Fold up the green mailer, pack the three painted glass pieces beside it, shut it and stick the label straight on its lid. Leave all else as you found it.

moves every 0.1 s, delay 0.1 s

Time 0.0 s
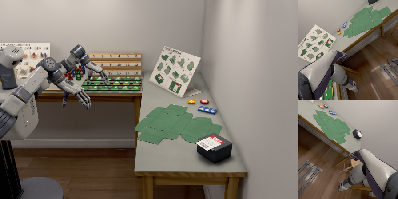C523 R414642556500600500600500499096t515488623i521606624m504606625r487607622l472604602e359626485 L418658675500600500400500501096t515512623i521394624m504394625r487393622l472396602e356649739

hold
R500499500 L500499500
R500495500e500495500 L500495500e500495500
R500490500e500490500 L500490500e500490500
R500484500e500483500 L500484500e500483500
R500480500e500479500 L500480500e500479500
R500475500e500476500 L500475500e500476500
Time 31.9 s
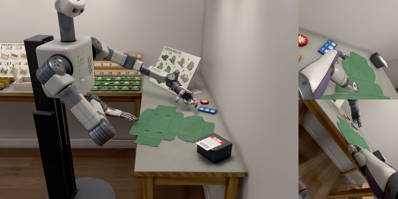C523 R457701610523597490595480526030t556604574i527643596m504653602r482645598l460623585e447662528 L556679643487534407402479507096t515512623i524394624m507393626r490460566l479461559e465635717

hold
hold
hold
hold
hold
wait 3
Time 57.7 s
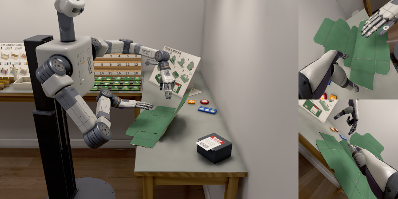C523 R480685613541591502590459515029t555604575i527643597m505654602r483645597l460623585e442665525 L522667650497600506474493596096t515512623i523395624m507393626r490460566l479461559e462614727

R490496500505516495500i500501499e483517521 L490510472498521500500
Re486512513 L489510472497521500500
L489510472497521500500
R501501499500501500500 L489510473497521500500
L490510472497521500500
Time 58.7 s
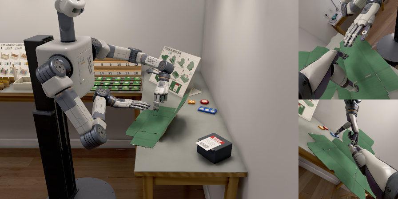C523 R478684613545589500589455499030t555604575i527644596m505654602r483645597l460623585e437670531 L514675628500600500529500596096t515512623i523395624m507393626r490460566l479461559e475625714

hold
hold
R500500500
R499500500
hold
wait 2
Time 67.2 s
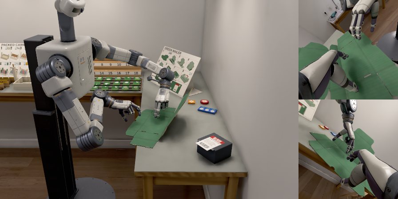C523 R476686611545589501589455501066t515507624i524588626m506589625r490540567l479539560e433671529 L515687626500600500528500596096t515512623i523395624m507393626r490460566l479461559e475628711

Rt500505500i500495500m500495500 L501521498
Rt500501500i500500499m499500500 L500515499
Rt501512499i500495499m500495499r500501498l500501499 L500512500
Rt500502500i500498500m500498500r500500499l500501500 L500513501
Rt501513499i499492500m500492499r500500499l500500499 L500513501
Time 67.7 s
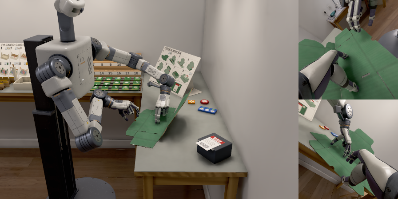C523 R475685611546589501589454501045t516518624i524578625m506578625r490540565l479539559e432672528 L516694625500600498528502596096t515512623i523395624m507393624r490460566l479461559e475632709

Rt499496500i500501500m500501500r500500501l500500501 Lm499500501
Ri500502500 Lm498500501
Lm498500502
hold
hold
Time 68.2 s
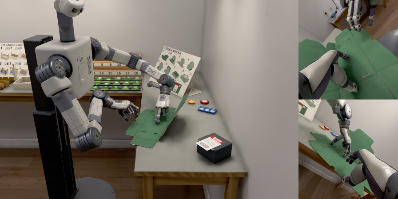C523 R475685611546589501589454501050t515514624i524579625m506579625r490540566l479539560e431672528 L516694625501600497528503596096t515513622i523395624m507394624r490460566l479461559e475633709

Lt500499500m497500502
hold
R503501500 Lt500498500m497500502
hold
Lt500497501m497500502
Lt500495501
Lt501494502
Lm497500502
hold
L500512500
Lt500496501m496501502
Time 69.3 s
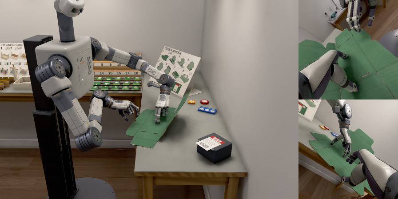C523 R475685611546589501589454501050t515514624i524579625m506579625r490540566l479539560e432672528 L516694625500600497529503596096t515512623i523395624m507393625r490460566l479461559e475633709

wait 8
Lt501496501
hold
hold
hold
hold
hold
hold
Lt501497500
hold
hold
Lt501496501
Lm496502501
hold
hold
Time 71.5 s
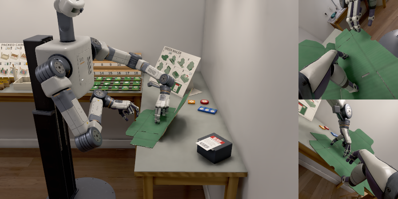C523 R475685611546589501589454501050t515514624i524579625m506579625r490540566l479539560e432672528 L516694625500600497529503596096t515512622i523395624m506394625r490460566l479461559e475633709

hold
hold
R503511499
R503521499
R503529498
R504528498
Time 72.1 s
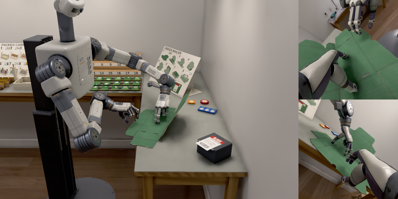C523 R475691611546589501589454501050t515514624i524579625m506579625r490540566l479539560e430673527 L516694625500600497529503596096t515512622i523395624m506394625r490460566l479461559e475633709

R509519497e500498494 Lm496501502
R513510496
R517502495
R516500495
R511500496
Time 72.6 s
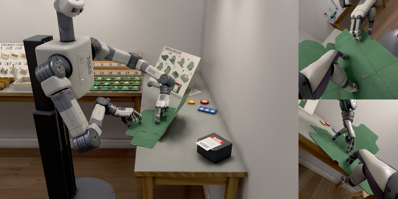C523 R480696609546589501589454501050t515514624i524579625m506579625r490540566l479539560e430672525 L516694625500600497529503596096t515511622i523395624m506393625r490460566l479461559e475633709

R506500498
R503495499500499501500
R503490499
R504486499500500502500
R505485499500500503500t500501500
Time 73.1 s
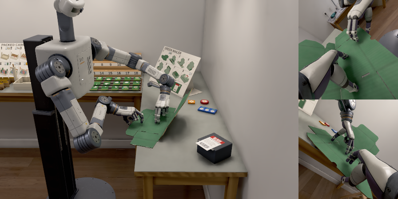C523 R481694608545589501589455502052t515513624i524579625m506579625r490540566l479539560e431671524 L516694625500600497529503596096t515511622i523395624m506393625r490460566l479461559e475633709

R508482498500500504500t500503500e511495502 Lm497502502
R512480497500500505500e514493501
R517480496500500506500t501506500
R521480495500500506500t501508500 Lt500496501
R524483494500500506500t501510500 Lm499502502
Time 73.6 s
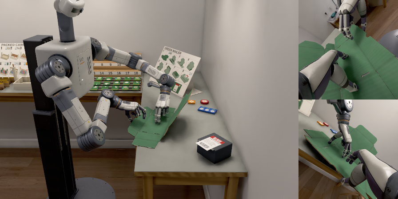C523 R486685607538593501593462502056t514508624i524579625m506579625r490540566l479539560e437668524 L516694624501600497529503596096t516511623i523395624m504393625r490460566l479461559e475633709

R527487492500500507500t501512500 Lm500503502
R529493492500500507500t501513500 L500512501503499501500
R530498491500501507500t501513499e513489497
R530504491499501505500t501512499 Lm501503502
R528508491499500504500t501511499
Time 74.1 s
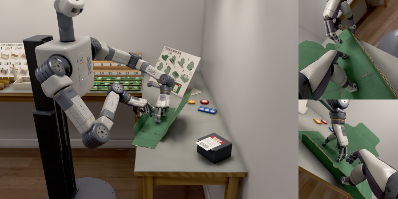C523 R497681604528596501596472502051t515514624i524579625m506579625r490540566l479539560e442664524 L516694624501600497528503596096t516511623i523395624m505393626r490460566l479461559e475633709

R524511492500500503500
R520512493
R514510495t500506500
Lt499496501m500504501
Rt500505500
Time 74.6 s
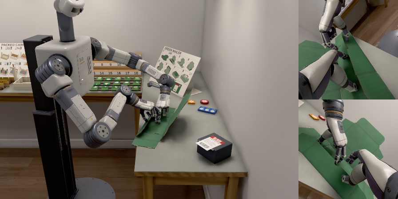C523 R503684601525597501597475502047t516517625i524579625m506579625r490540566l479539560e443663522 L516694624501600497527503596096t516511623i523395624m506393626r490460566l479461559e475633709

Rt499504499
L499512502m501504501
R502502499t499503499
R494498499t499503500 Lm501504502
R485494499499500499500
R478493499499500497500t498502500e495503496
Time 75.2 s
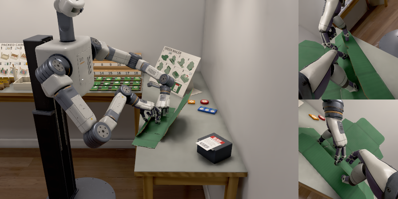C523 R502683601526597501597474502047t516517624i524579625m506579625r490540566l479539560e442663522 L516694624501600497527502596096t516511623i523395624m506393625r490460566l479461559e475633709

R474495498500500496500t498500500
R472499497500500495500 Lm501505502
R472500496500500495500t498494500i500505500m500505500
R477493494500500496500t498479500i500517500m500517500
R482484491500499497500t500470498i500522500m500526500 Lt498496501
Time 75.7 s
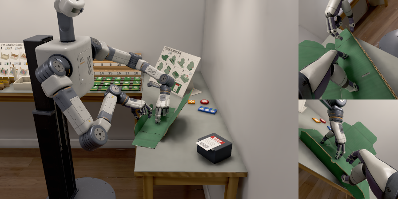C523 R489681600533594501594467502053t514515624i524582625m506582625r490540566l479539560e437666519 L516694624501600497527502596096t516511623i523395624m506393625r490460566l479461559e475633709

R493478488499494500500t501477498m500521500e505490484
R502479487497488503500e510482477
R510485489496483505500i500505499e512477472 Lm501505502
R513492493496481506500e510476472 Lt498497500
R514498496497480506500 Lm501506502
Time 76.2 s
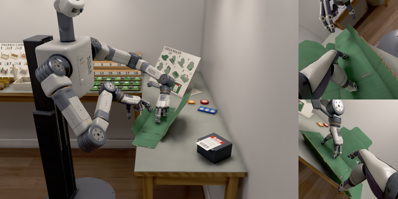C523 R487673596532595502594468514096t515488623i524604625m506606625r490540566l479539560e439661512 L516694624501600497527503596096t516511623i523395624m506393625r490460566l479461559e475633709

R514500497497480506500
R515501497497480506500 L502512503t498496501
R515502497496480506500 L505512503
R515502497496479506500 L507512504t497496501
R515502497496479506500 L509512505
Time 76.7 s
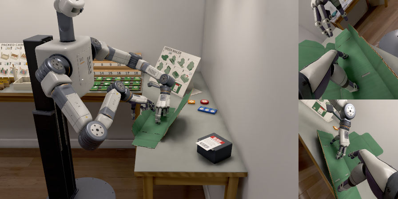C523 R493672594521598505585480548096t515487623i524606624m506606625r490540566l479539560e444648499 L517694624500600497527502596096t518510623i523395624m508392625r490460566l479461559e475633708

R516502498497480506500 L511512505m498507503
R516502498497480506500e512474490 L512512505t493497500m497509502
R517503498497480506500e513474492 Lt492497500
R516503497497480506500e514474495 L506512504m496511502
R516502498497480506500 Lm495512503
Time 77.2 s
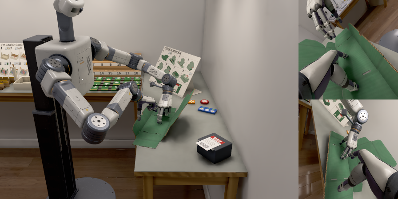C523 R499673593510599504566490575096t515487623i524606624m506606625r490540566l479539560e450636495 L520694625500600498528502596096t517509623i523395624m510390625r490460566l479461559e477633707

R515502499497480506500 Lt493497500
R516502499497480506500 Lt492497501m494513503
R515503498497481505500 Lt492497500m494514502
R512502499498487504500 Lm494514502
Lm495514502
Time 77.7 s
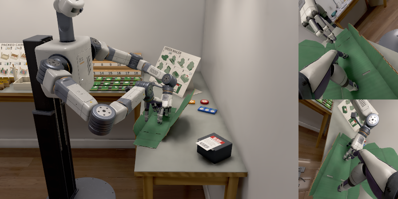C523 R504673591501600501540499592096t515487623i524606624m506606625r490540566l479539560e456629498 L520694625500600498528502596096t514510623i523395624m507391625r490460566l479461559e477633707

Lt496497500m495514502
Lm496515502
hold
Lt497497501
Lm498514503
R503503501 Lt497496501m498514503
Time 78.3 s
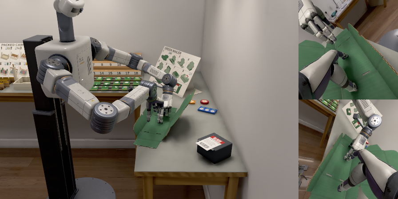C523 R505673591500600500538500593096t515487623i524606624m506606625r490540566l479539560e456629498 L520694625500600498528502596096t514510623i523395624m505394625r490460566l479461559e477633707

Lt497497500
Lt498497500
hold
Lm499513503
hold
Lt498498500m499514503
Lt498498500
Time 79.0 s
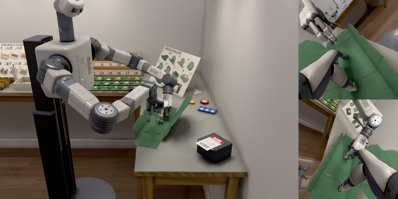C523 R505673592500600500538500593096t515487623i524606624m506606625r490540566l479539560e456629498 L520694625500600497528503596096t515510623i523395624m506394626r490460566l479461559e477633707

hold
Lt498497501
hold
Lt499496501
Lt499497500
Lm499513502
hold
Lt499497501
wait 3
Lm498513502
Lt499497500
Lm498513501
hold
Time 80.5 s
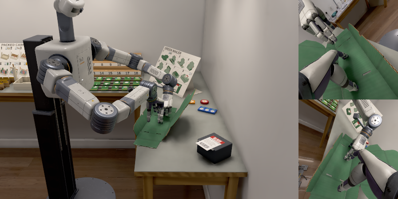C523 R505673592500600500538500593096t515487623i524606624m506606625r490540566l479539560e456629498 L520694625500600497528503596096t515510623i523395624m506394625r490460566l479461559e477633707

hold
L502512504
hold
hold
Lm499513503
hold
hold
hold
Lm498512503
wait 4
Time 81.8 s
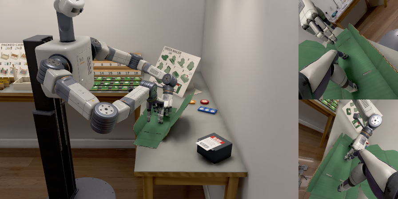C523 R505673592500600500538500593096t515487623i524606624m506606625r490540566l479539560e456629498 L520694625500600497528503596096t515510622i523395624m506394625r490460566l479461559e477633707

hold
hold
Lm498512502
hold
hold
hold
Lm498511502
hold
hold
hold
hold
hold
hold
hold
hold
hold
hold
hold
Lm498510502
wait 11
R504515499500499500500
R505530497
R506541496499498500500
R506540496
R505536497500499500500 Lm499509502
R504531497 L501510504t500488504i500505501m499511501
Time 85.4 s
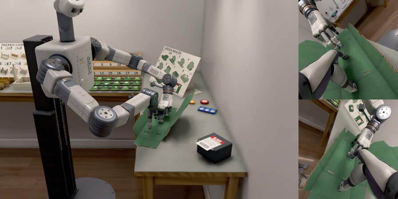C523 R506687590500600500536500593096t515487623i524606624m506606625r490540566l479539560e454635500 L520694625500600497528503596096t515510622i523395624m506394625r490460566l479461559e477633707

R503524498 L499499503t500480503i500512501m500513500
R503518499 L496485503503499500500t500482502i500513501
R501515501 L494472501502498500500t500488500i500511500m500513500
R500516499 L493462500501497500500t500494499i500510500m500512500
R499516498m499503501 L492464502500494500500t501487499i500508500m500510499r500500499l500500499e496482514
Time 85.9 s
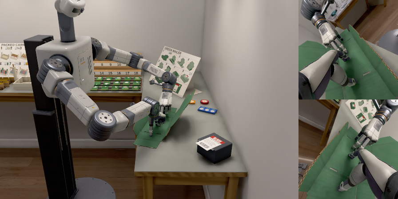C523 R507694590501600502535498594096t515487623i524606624m507604624r490540566l479539560e452638500 L519690626500600500527500596070t515493625i523409626m506407625r490460566l479461559e476631709

L493468506499489501500t500497500i501502500m500503500r500500499l501500500
Rt501501501m499504502 L493479510498484501500t500492500i500503500m500504500
Rt501502501 L494487513497481501500t499505500i500501500m500501501r500500501l500500501
Rm499505502 L494495514497479501500
Rm498506502 L495498515496479501500t500505500
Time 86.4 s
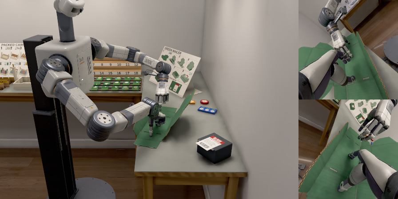C523 R507694590503600503535496593096t515487623i524606624m507604625r490540566l479539560e452639500 L514676629501600498505502600054t515486625i523417626m506417625r490460566l479461560e469622720

Rt501502501m498506501 L496501515497479500500
Rm498507501 L496501515497479500500
L496501515497478500500
Rt501502501m498508501 L496501515497478501500
Rm498508500 L496501515497479501500
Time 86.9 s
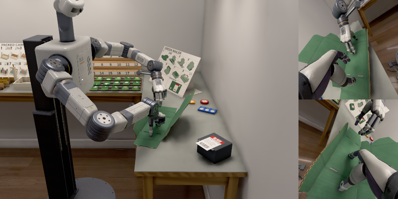C523 R507694590503600503535496593096t515487623i524606624m507604626r490540566l479539560e452639500 L511675636502600493471507595058t515489625i523417626m506417626r490460566l478461560e458617729

Rm498509500 L496501515497479500500
L496501515497479500500
Rt502502501m497509500 L495502515497479500500
L495503515497478501500
Rm497510499 L496505515497479501500
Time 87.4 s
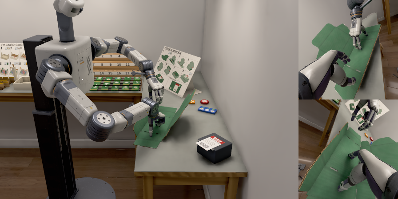C523 R507694590503600503535496593096t515488623i524606624m507605626r490540566l479539560e452639500 L508675642505599490441512580058t515489625i523417626m506417626r490460566l478461560e449610735

L497511514497480501500
L498518512497483500500
R500516499497500503500 L500524507498488500500
L501528503
Rm499502501 L503529500
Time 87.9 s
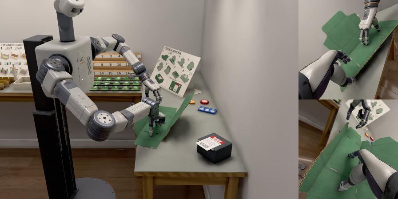C523 R507694590502600502535497594096t515487623i524606624m505611625r490540566l479539560e452639500 L506680647508599487422514561058t515489625i523417626m506417626r490460566l478461560e445609736

L504529500
Rm500500501 L503520500
Rm500500501
Rm500499501
Rt501504501m500498501
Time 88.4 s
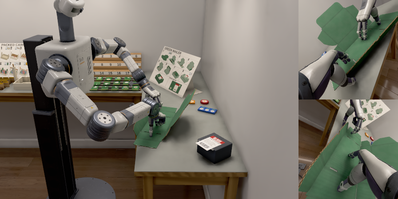C523 R507694590502600502535497594096t516487623i524606624m506611625r490540566l479539560e452639500 L506690647508599487422514560058t515489625i523417626m506417626r490460566l478461560e446614735

hold
Rm500497501
Rm500496502
Rt501506502m500495502 L504502500
Rm500495503
Rm500494503
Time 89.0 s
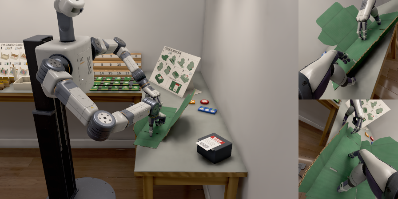C523 R508694590502600502535497594096t516486622i524606624m506610624r490540566l479539560e452639500 L506690647508599487422514560058t515489625i523417626m506417626r490460566l478461560e446614735

Rt500507502m500493503
hold
Rt500507502m500492503
Rt500508502m500491503 L508499499
L518495495
Rm500490503 L526492491500501500500
Rt500509502m501489503 L528491486e519509490
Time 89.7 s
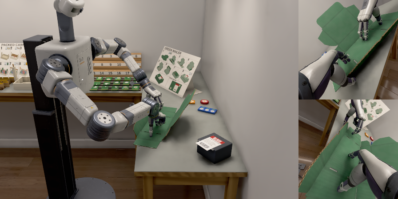C523 R508694590502600503535497593096t515486622i524606624m506610625r490540566l479539560e452639500 L510689646508599487422514560058t515490625i523417626m506417626r490460566l478461560e449616734

Rt500508502e502500502 L525491482
Rt500507501m501488503 L520491477500499500500
L512493474500496501500
Rt499506501m500487503 L504495471500492501500t500497500
Rm500486503 L495497472500488500500
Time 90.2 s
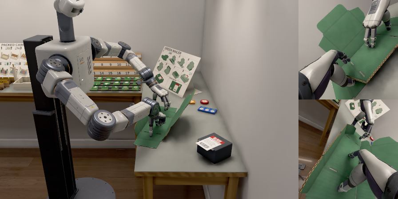C523 R508694590502600502535497593096t516486622i524606624m507610625r490540566l479539560e453638500 L518685638508599487421514560060t515492625i523417626m506417626r490460566l478461560e456621729

Rm500485503 L487500475500485500500
Rm500485503 L486502482500486500500
L492502490500491500500t502498500
Rm500484503 L503503503500501500500
Rt499507501 L514502517500512500500t502499500
